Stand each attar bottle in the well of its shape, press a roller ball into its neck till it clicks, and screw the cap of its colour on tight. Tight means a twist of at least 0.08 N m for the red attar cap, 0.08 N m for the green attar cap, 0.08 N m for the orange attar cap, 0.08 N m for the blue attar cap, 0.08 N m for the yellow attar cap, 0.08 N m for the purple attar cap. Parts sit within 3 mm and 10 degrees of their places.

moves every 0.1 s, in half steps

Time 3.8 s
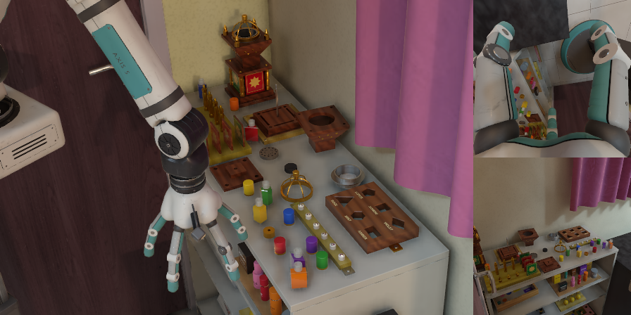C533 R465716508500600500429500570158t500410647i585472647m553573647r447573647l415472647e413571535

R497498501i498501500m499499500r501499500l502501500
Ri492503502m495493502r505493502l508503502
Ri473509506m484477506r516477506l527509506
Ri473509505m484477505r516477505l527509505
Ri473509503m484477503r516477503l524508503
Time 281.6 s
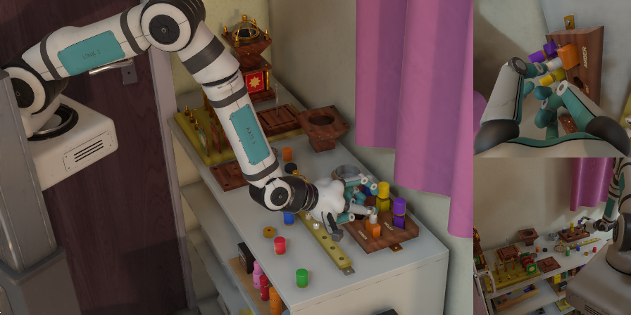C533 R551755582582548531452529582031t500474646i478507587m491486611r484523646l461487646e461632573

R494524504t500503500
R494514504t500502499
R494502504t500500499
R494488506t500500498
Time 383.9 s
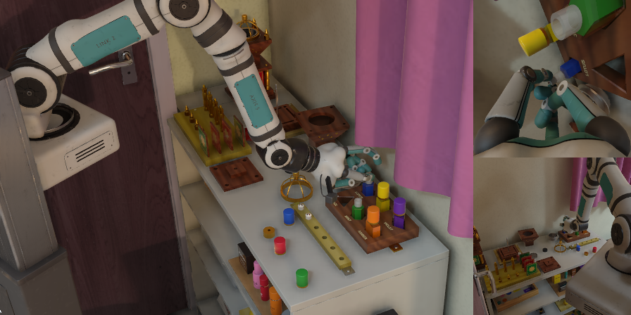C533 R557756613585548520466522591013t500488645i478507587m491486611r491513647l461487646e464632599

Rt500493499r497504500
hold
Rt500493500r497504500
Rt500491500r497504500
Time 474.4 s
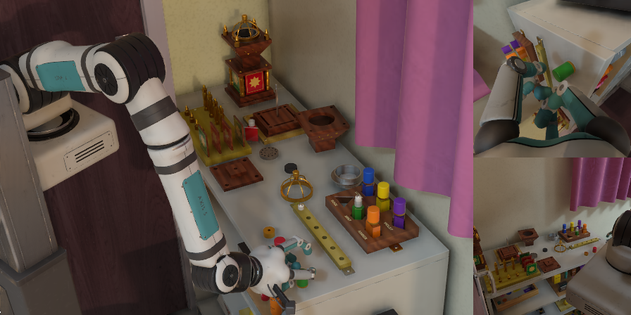C533 R511765545564553556425526561033t500471647i478507587m491486611r483523647l461487646e443638537

R499532502
R499522502
R499514502
hold
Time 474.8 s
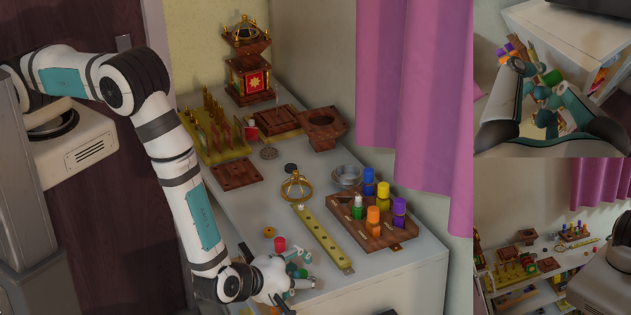C533 R511771545564553556425526561033t500471647i478507587m491486611r483523647l461487646e444643536

hold
hold
Rt500508500r503496500
hold
hold
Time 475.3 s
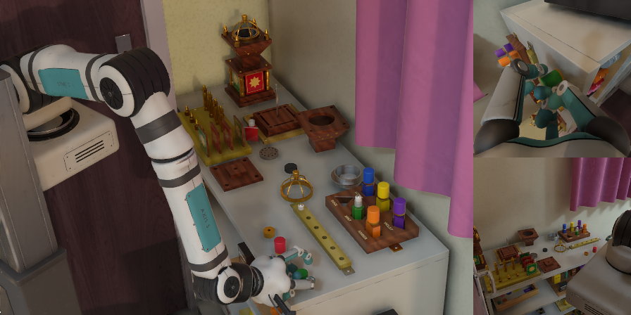C533 R511771545564553556425526561027t500477647i478507587m491486611r485521647l461487646e444643536

Rr503496500
hold
hold
hold
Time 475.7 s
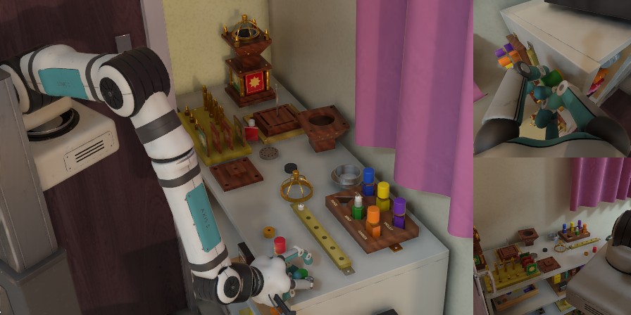C533 R511771545564553556425526561023t500479647i478507587m491486611r488517647l461487646e444643536

hold
Rt500501499r501498499
Rt500503499
Rt500504498r501497498
Rt500505498r502496498
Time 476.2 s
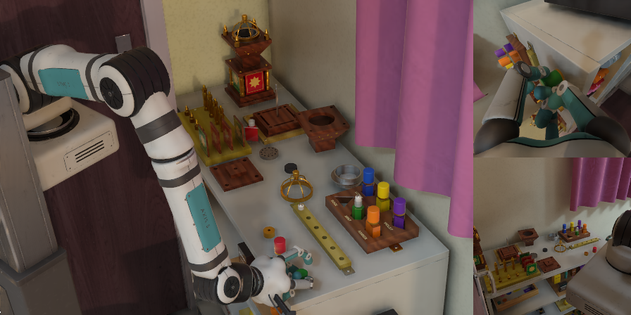C533 R511771545564553556425526561022t500480646i478507587m491486611r488517647l461487646e444643536

Rt500505498
R497496501r502495499
R497492501
R499486502t500502499r503494498
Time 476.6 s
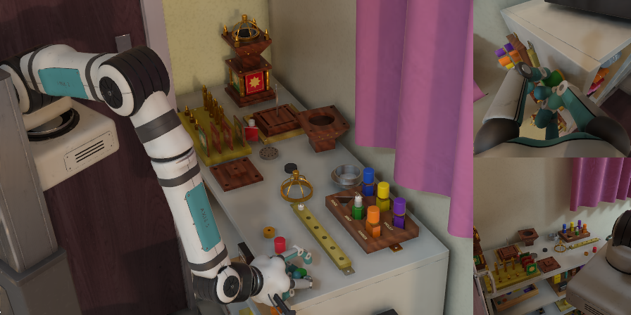C533 R511771545564553556425526561021t500482646i478507587m491486611r488518648l461487646e444643536

R499482502
R501476504500498500500
R505470510
R522460528503496499500
